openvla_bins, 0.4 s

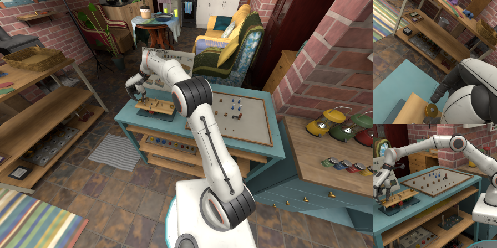R -314 -166 838, 1 63 77, -98 -16 15, 17, tips 20 42 177, 23 96 178, 10 63 99, -14 59 88, -31 57 80. Base. Head -6 51. Camera 645, 0 -62 -78

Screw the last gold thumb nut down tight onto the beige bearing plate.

128 128 128 128 128 128 1 116 138 127 140 119 127 128 128 128 128 128 128 128 128 128 128 128 128 128 128
